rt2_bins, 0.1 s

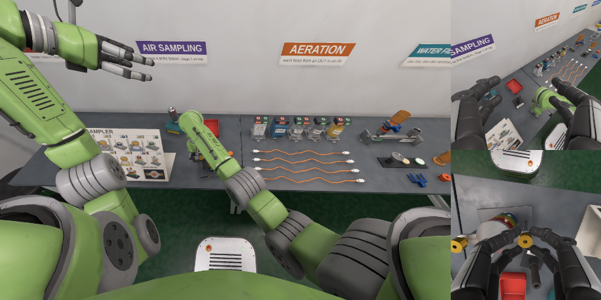R 510 140 139, 0 0 -100, -16 99 0, 13, tips 18 -15 147, 18 14 147, -18 14 147, -18 -14 147. L 517 251 595, 62 -54 -57, -66 -75 0, 85, tips 18 50 147, 18 -50 147, -18 -50 147, -18 50 147. Base. Camera 106 5 789, 57 2 -82, 3 -100 0

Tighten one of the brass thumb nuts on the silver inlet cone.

0 127 128 128 128 128 172 228 128 128 128 128 128 128 128 128 128 128 128 128 128 128 128 128 128 128 83 128 128 128 128 128 128 128 128 128 128 128 128 128 128 128
